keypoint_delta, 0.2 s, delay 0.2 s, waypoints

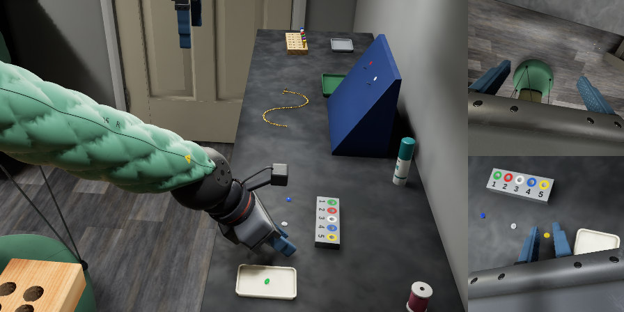R 79 571 602, 61 77 20, 32 0 -95, 22. L -84 345 956, 0 100 0, -11 0 -99, 110. Camera 590, 0 56 83, 100 0 0

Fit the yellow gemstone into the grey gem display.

R499503500502499496499499505 L499499500501501499501501499
